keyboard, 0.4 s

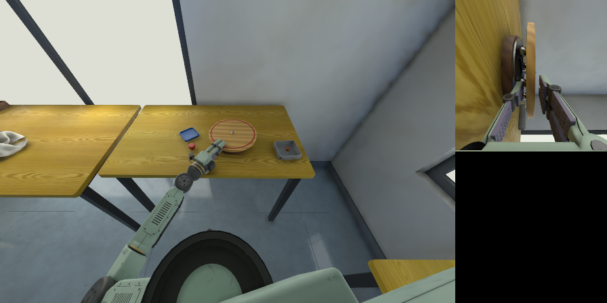R -35 525 514, 57 -1 82, 0 -100 -1, 30. Base. Camera 581, 0 74 67, 100 0 0

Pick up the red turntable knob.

> a38 r10 s26 k5 q3 l9 z25
